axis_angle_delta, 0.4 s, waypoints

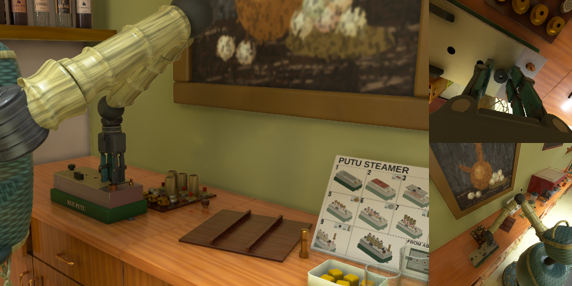R 547 125 129, -1 0 -100, 19 -98 0, 37. Base. Camera -324 -1175 536, 71 68 -19, 69 -72 1

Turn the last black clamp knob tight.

position: 0.1 0.0 0.0; rotation: 0.00 0.00 1.00 47.6
base: 0.0 0.0 0.0
